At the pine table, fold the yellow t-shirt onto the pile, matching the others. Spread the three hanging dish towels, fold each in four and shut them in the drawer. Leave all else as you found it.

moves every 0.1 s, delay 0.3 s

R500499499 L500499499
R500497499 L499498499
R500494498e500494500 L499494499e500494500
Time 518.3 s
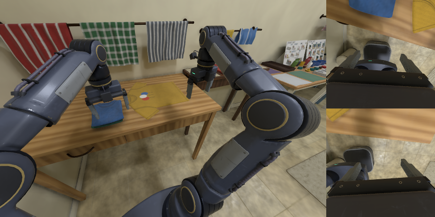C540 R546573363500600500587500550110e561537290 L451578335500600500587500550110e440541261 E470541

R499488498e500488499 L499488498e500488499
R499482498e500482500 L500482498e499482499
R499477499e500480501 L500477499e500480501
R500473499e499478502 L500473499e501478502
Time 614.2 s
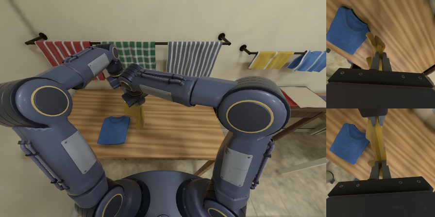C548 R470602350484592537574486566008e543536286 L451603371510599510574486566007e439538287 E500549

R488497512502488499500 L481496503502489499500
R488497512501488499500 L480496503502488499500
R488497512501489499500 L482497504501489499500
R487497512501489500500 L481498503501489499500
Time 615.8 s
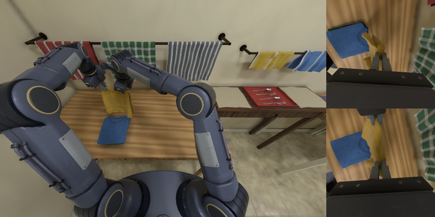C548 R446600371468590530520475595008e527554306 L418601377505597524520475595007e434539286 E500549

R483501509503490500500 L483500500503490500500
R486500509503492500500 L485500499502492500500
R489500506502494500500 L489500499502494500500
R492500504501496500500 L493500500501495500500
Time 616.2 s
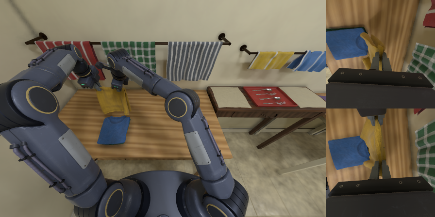C548 R438601376464589528504472596007e518563310 L409601378501596528504472596007e432539286 E500549

R497500501501498500500 L497499499
hold
hold
hold
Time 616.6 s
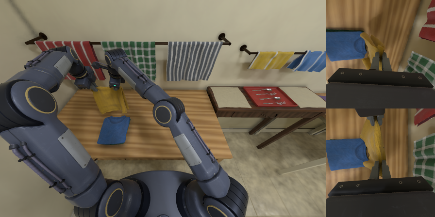C548 R432601380461588526495469595007e508574311 L404602378498595531495469595007e432539286 E500549

hold
R502499498500499500500
hold
hold
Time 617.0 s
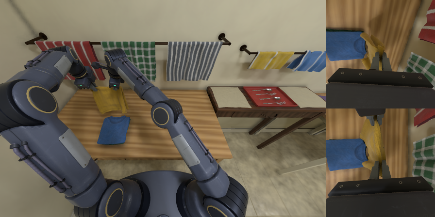C548 R432601380461588527495469595007e507575311 L404602378498595531495469595007e432539286 E500549

hold
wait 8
R501504500 L501503500
R501508501 L501508501
R501513501 L500513502
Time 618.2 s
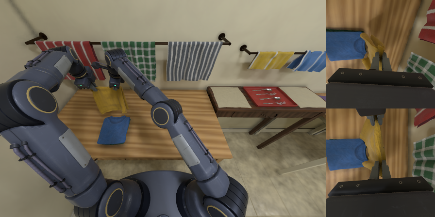C548 R432601380461588526494469595007e507575311 L404602378498595530495469595007e432539286 E500549

R502515501 L500514502
R502515500 L501514500501500500500
R502514498 L501514498
R502511492501500500500 L501511493
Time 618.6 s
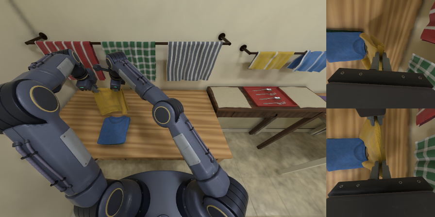C548 R432605381461588526494469595007e509574312 L404606379498595530495470595007e432540287 E500549

R502509487502500500500 L502510487501500500500
R503508481502500500500 L503507481502500500500
R503508477502500500500 L502507478503500500500
R503506477 L502506478
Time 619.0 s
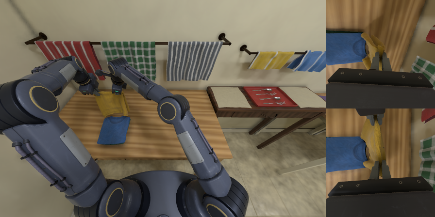C548 R432611379461588527495468595007e513571313 L404612377498595531495469595007e431540287 E500549

R502506478502499500500 L502506478502499500500
R502506479502499500500 L502505479502499500500
R503505479502500500500 L502505480502500500500
R503504480502500500500 L502504480502500500500
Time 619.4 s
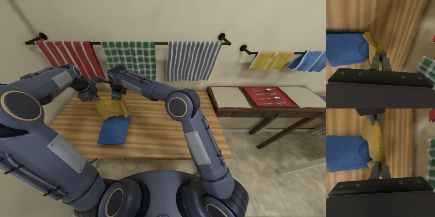C548 R433614371461587529495466594007e520562310 L404615369498594534495466594007e430537279 E500549

R502504481502500500500 L502504480502500500500
R502504480503500500500 L502504480503500500500
R502505480 L502505481
R503506481502499500500 L503505481502500500500
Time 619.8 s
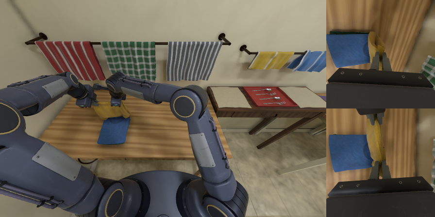C548 R433617363461586532495463593007e523556306 L405618361498593537495463593007e428535271 E500549

R502506481502499500500 L502506481502500501500
R502507482503500500500 L502507482503499501500
R502508482503500500500 L502508482503499500500
R502509482503500500500 L502509483503500500500
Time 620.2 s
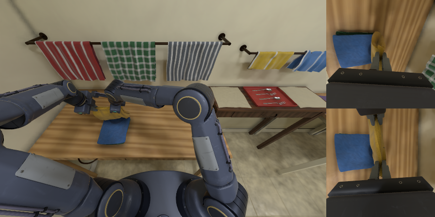C548 R433619357461585535495460592007e525551302 L405620355498592540495460592007e427534263 E500549

R502510483503500500500 L501510483503500500500
R501511483503500500500 L501511483503500500500
R502512484503500500500 L502512483503500500500
R502513484503500500500 L502512483
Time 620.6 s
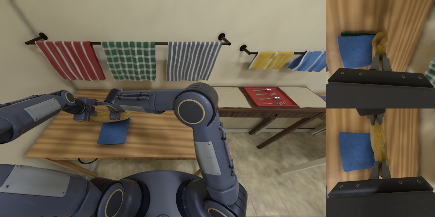C548 R434624349461584538495456590007e524548297 L406624347497590544495456590007e425534255 E500549

R502512485503499500500 L501512484502500500500
R502512485503499500500 L501512485503500500500
R502513485502500500500 L502513486503500500500
R502513485502500500500 L502513486503500500500
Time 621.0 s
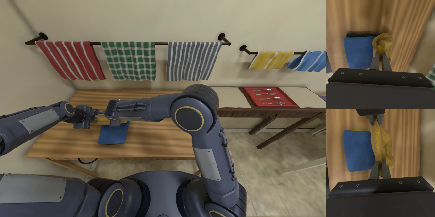C548 R434629343461582542495453588007e522546291 L406629341497588547495453588007e425534250 E500549

R502514486503500500500 L502513486
R502514487503500500500 L502514486502499501500
R502515487503500500500 L502514486503499501500
R502515488 L502515487503500500500
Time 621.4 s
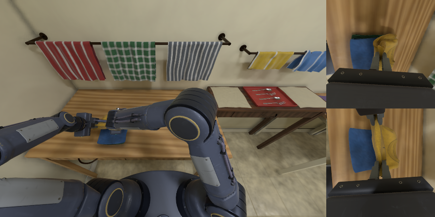C548 R435634337460580544495450586007e519544286 L406635335498586550495449586007e424535248 E500549

R502515487502500500500 L502515488503501500500
R502515489502500500500 L502515490502500500500
R501514490503500500500 L502513491502500500500
R501511493 L502512491
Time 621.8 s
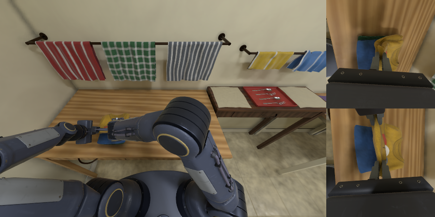C548 R435641332460579547495447585007e513545279 L407642330497584553495446584007e424535247 E500549

R501509494 L501510493
R502508495501500501500 L501507495e510497519
R502508495 L500507496501500500500
R501509494501500500500 L502507496
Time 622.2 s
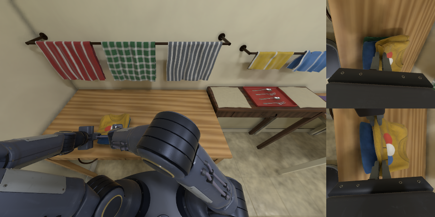C548 R435646329460577549495445583007e507546271 L407647327497583555495445583007e424535252 E500549

R501511494501500500500 L500511494502499501500
R501511494502500500500 L500510495
R501508496 L500508496
R501505497 L501504497501500500500
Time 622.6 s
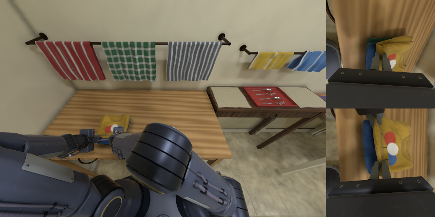C548 R435651327460577550495444583007e503548266 L407651325497583556495444583007e428533260 E500549

hold
L501500499
hold
hold
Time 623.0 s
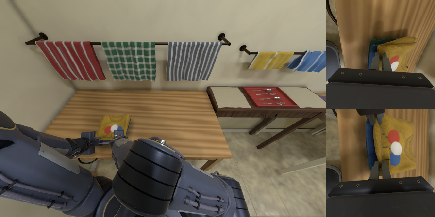C548 R435654326460576551495443582007e498551261 L407654324497582557495443582007e430534268 E500549

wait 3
R501500497 L501500497
R501500494500500500504 L501500494500500500505
R501500494
R501500496499500500508 L500499496499500500509
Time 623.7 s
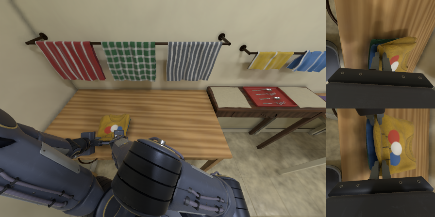C548 R435654326460576551495442582007e498551261 L407655324497582557495443582007e430534268 E500549

hold
R501499500499500500514 L501499499499500500510
hold
R501498499499500500505 L502498499500500500505
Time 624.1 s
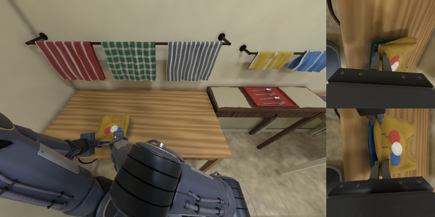C548 R435654324460576551495443582010e498551260 L407655322497582557495443582013e429534267 E500549

R501498497 L501498498499500500500
R501497496498500500500 L501497496497500500500
R501496494497500500500 L502495494497501500500
R501494493497500500500 L501494493497500500500
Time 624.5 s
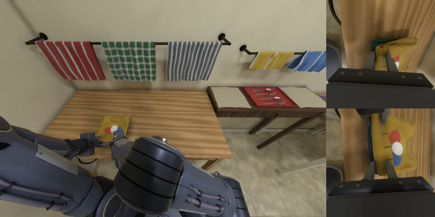C548 R435654324460577550495444583029e499550262 L407655322497583556495444583028e429534266 E500549

R501494492497500500500 L502496491497500499500
R501495492498500500503 L503497491497500499503
R501495493498500500500e510495510 L502494492498500500504
R501493492497500500500e512494513 L500491494498500500500
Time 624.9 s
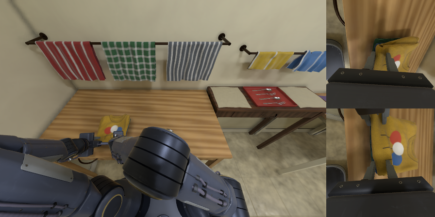C548 R435653322460579547495447585029e502548265 L407653320497585553495447585028e427534258 E500549

R501490493496500500500 L498488494497500501500
R501489493496500500500 L500488493496500500505
R501488495496500500500 L501488495496500500500
R501487498496500500504 L501487498496500500500
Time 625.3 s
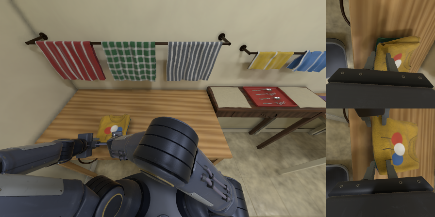C548 R436650320460580544495450586032e507546269 L408651318498586550495450586028e424535248 E500549

R501485500496500500500 L501485500496500500500
R501484501496500500500 L501483500496499500503
R501482501497500500500 L501482500496499500500
R501482502497500500503 L501482502496500500500
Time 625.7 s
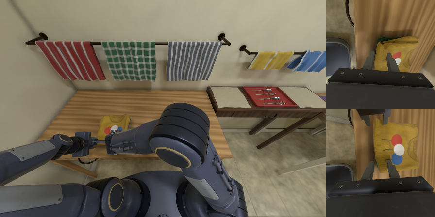C548 R436646318460583540495455589036e513544275 L407646316498589545495455589033e427535242 E500549

R500482504496500500500 L501482504496500500500
R501482506496500500500 L501481506496500500503
R501482507497500500500 L501482507497500500500
R501483506497500500500 L502484507497500500500
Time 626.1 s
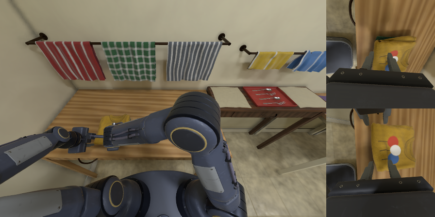C548 R435639318461585536495459591039e519542281 L407640316498592540495460591036e429534237 E500549

R501487505 L502487505
R501491505498499500500 L501491504499500499500
R501495502 L501494502
L501497501
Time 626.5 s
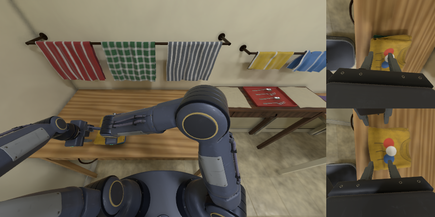C548 R435632321461587531495464593039e524542286 L407632319497593535494464593039e429535236 E500549

hold
hold
hold
R501496499 L501496499e501496502
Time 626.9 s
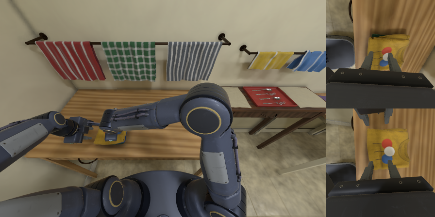C548 R436630322461587529494466594039e526542288 L407630321498594534494466594039e429535236 E500549

R501489499e499491500 L501489499e501490502
R501480499e500483500 L501481499e500482501
R501474499e501478500 L501475499e500479499
R501472500e501477500 L501472499e501478498
R501473499e501477500 L501472499e501478498
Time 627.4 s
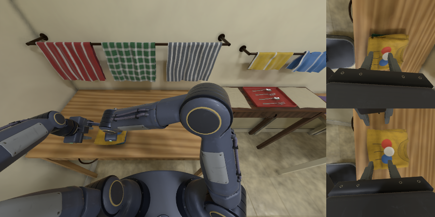C548 R436629322461587529494466594039e526542288 L407630321498594534494466594039e430534237 E500549

R501477499e500478500 L501476499e500478500
R501477499e499478500 L501477499e499477501
R501477499e499478500 L501477499e499477501
R501478499e499478500 L501478499e499477502
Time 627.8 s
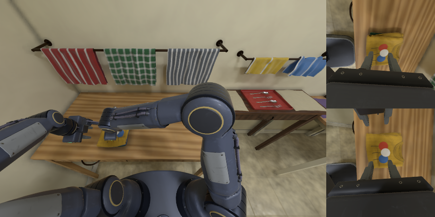C548 R435628323461587529494466594039e527542288 L407628321498594534494465594039e430535236 E500549

R501483499e497479500 L501483499e499477505
R501492499e497487500 L501491499e499485505
Re498496500 Le499495502
hold
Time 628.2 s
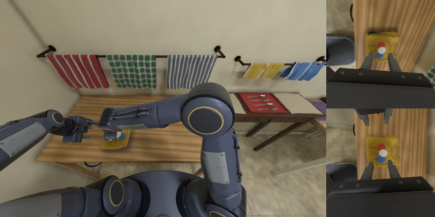C548 R435628323461587529494466594039e527542288 L407628321498594535494465594039e430535236 E500549

hold
hold
hold
B500505500
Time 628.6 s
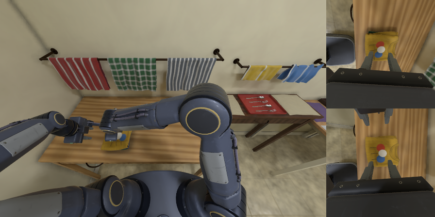C548 R435630323461587529494466594039e526542288 L407630321498594534494466594039e430534237 E500549

B500517500
L500500499 B500531499
B501544499
B501554499
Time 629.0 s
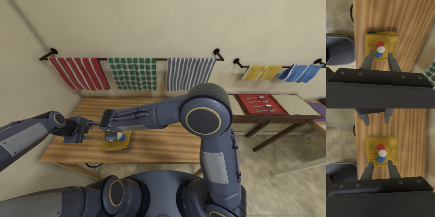C548 R435629323461587529494466594039e525542288 L407630321498594535494465594039e429534237 E500549

B501560498
B500565498
B500564498
B500560499
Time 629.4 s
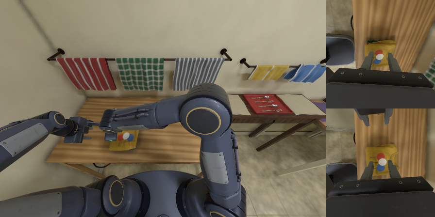C548 R435629323461587529494466594039e526542288 L407630321498594535494465594039e429534237 E500549

B501553499
B501543499
B500529499
B500516500
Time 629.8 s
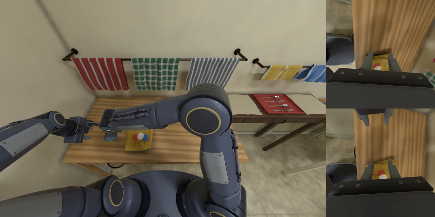C548 R436630323461587529494466594039e527542288 L407630321499594535494465594039e430534237 E500549

hold
hold
hold
hold
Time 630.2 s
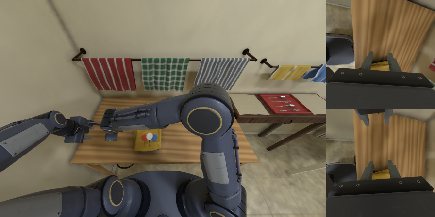C548 R436630323461587529494466594039e528542288 L408630321499594535494465594039e431534236 E500549

hold
hold
hold
R499500502501498500500 L497499505502499501500
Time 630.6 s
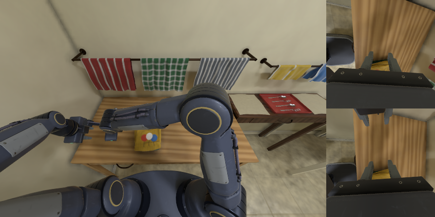C548 R435629323461587529494466594039e526542288 L407630321498594535494465594039e429534237 E500549

R497501505503496501500 L491499511503498502500
R495503509505493501500 L486498518505497503500
R494504512506492502500 L482497523507496503500
R492504514506490502500 L480498528508495504500
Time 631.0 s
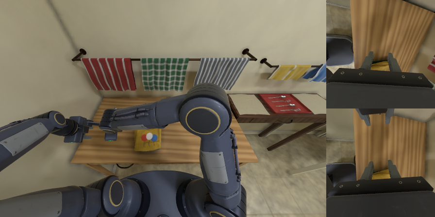C548 R435630323460587529493465593039e526542288 L406630322497593536494464593039e429534237 E500549

R493503516507490502500 L478498529508495505500
R493504517507489502500 L478498530509495505500
R494504517507489502500 L478497530509495505500
R495503517507489502500 L479498529509495504500
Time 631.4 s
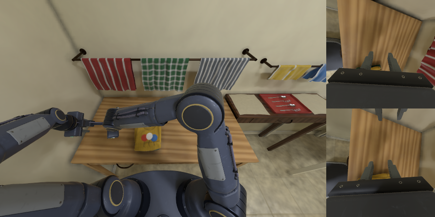C548 R432631329455584531482457589039e525544291 L398630332491589544490455589039e427534244 E500549

R496503518508490502500 L479498530509495504500
R497503519509490502500 L480498529509495505500
R498502519510490502500 L480498529509496505497
R499503520511491501500 L480498530510497505500
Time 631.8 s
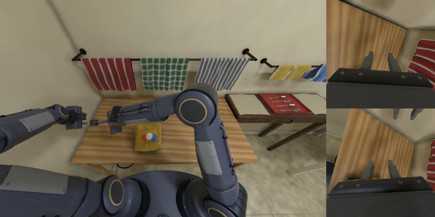C548 R429633336447579532470448580039e525548297 L389629345482583553487444582039e425534254 E500549

R499502521512491501500 L479498530510497505500
R499503522512491501500 L479498529510497505500
R500503523512491501497 L481498529510497505500
R500502522512491501500 L482499528510497504500
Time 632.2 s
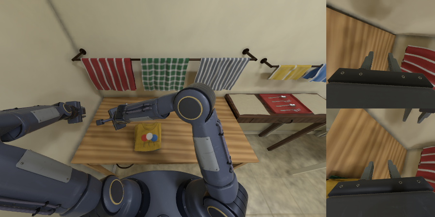C548 R428635345442573535461437567039e525551301 L380629358474574562487433573039e422536264 E500549

R500501522513491501500 L484498528511497504500
R501502522513492501500 L486498525510498504500
R501502521513493500500 L488498525510498505500
R502501521513494499500 L489499524510499504500
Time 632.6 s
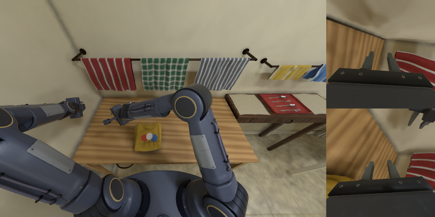C548 R427636354436566539454426549036e524553304 L371629370467563570488423563036e417541273 E500549

R503501521514494499500 L489500523510500504500
R504501520514495499500 L489500521510500503500
R505500519514495498500 L491500521510500503497
R507499520515495498500 L492500520510500503500
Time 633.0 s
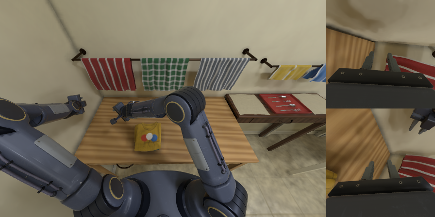C548 R427637364432559544449419530036e519555302 L366629381462550578492415551036e412546281 E500549

R508500521515495499500 L494501519510501504500
R507500520515495499500 L495501518510501504500
R508500519514496498497 L497501517509500503500
R509500518514497497500 L499501516509501503500
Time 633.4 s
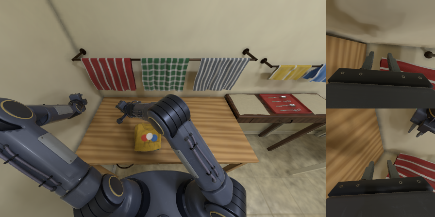C548 R429638372430551550446416509036e508557295 L361630390460537584496408539035e406553287 E500549

R509500517514497497497 L501501515509502503500
R508500517515498496500 L501502513509502502500
R509499517515498496500 L503502514509503501500
R510499516515498496500 L503503513509503502500
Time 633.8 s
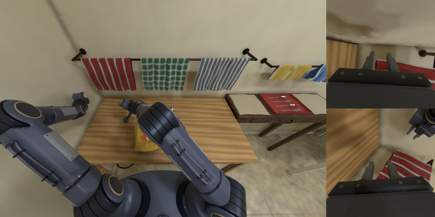C548 R432638381428543555443419489036e501563293 L360631397460524588501404527033e402560292 E500549

R512500517515498496500 L503504513509503502500e494521514
R511500516514499496500 L504503512509503502500
R512500515514499496500 L505503510509503502500
R512499514515498496500 L505504508509503502500
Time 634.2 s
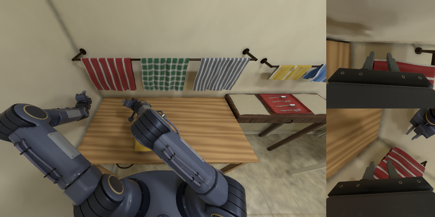C548 R436639388428535561439427470033e495569292 L360633403463512592504401514033e398568296 E500549

R512499514515498496500 L505504506509503502500
R513499514515499495500 L505505504509503501500
R514499512514500495500 L506505502508503501497
R515499511513501495500e491520500 L509506501508504501500
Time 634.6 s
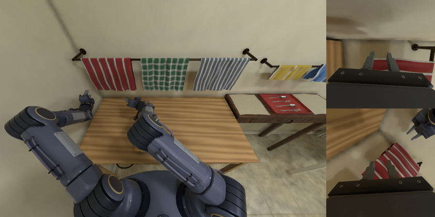C548 R440639395429526565436438454033e491576293 L362635408467499594507400502033e396576301 E500549

R517499510514502494500e491520500 L512507500509505501500
R517500509514501494500e492519499 L514508500509505500500
R518499508514501494497e494518502 L515508500508505500500
R518499508514501494497 L515508500508505500500
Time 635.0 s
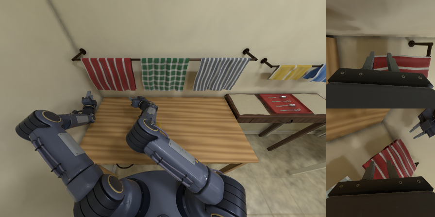C548 R445639400430518569432453444033e487583294 L364637409472488595508401490033e393583303 E500549

R517499509514502494500 L515507500508505501500
R515500510514502494500 L513507500508505501500
R512499511514501494500 L511505501508505501500
R509499513513501494500 L508504501509504500500
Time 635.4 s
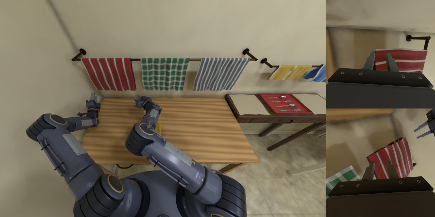C548 R452639404433510573427472437033e485591294 L370641410478476595507403477030e392592306 E500549

R504499515511501495500 L506503504509504500500
R495499518507501497500 L502502512509503501500
R488498519 L499500519510501502500
R486498517 L499499519508500501500
